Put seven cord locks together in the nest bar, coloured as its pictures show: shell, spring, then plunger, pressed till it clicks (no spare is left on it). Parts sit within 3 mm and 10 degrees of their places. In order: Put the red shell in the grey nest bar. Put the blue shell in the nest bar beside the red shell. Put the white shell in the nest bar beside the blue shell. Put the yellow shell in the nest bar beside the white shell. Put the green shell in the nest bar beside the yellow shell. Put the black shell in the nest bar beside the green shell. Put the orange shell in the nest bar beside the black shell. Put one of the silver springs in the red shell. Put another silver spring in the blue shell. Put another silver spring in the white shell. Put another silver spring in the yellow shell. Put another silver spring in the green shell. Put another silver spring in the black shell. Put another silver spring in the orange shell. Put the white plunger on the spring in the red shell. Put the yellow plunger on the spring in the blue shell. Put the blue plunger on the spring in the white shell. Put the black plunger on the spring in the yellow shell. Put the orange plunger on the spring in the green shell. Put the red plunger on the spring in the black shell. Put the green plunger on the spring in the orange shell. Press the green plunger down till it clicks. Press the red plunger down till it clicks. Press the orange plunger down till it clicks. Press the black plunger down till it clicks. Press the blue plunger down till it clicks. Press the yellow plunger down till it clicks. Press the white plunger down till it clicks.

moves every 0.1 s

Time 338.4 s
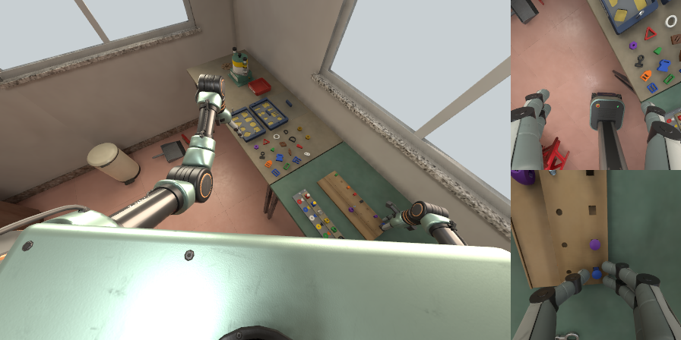C562 R652707285504600503585495552017t500482646i512517646m488517647e618605223 L468650372500600500600500494126t500575645i512426647m488426647e457608295

hold
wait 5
Rt500506500i500495500m500494500
hold
Rt500506500m500494500
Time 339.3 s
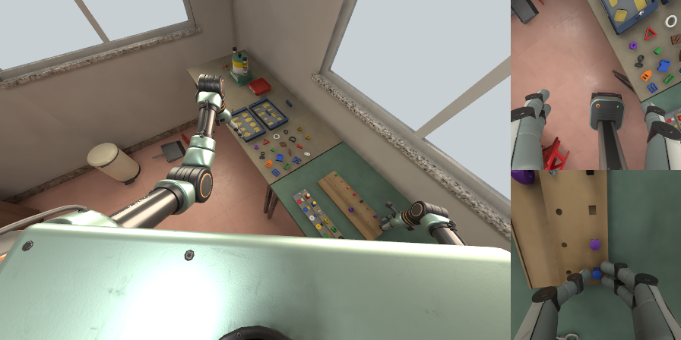C562 R652707285504600503585495552010t500486646i512514647m488514647e618605224 L468650372500600500600500494126t500575645i512426647m488426647e457608295

Rt500506500i500495500m500494500
Rt500504500i500495500m500494500
Rt500500499i500495500m500499499
Rt500500499i500494500
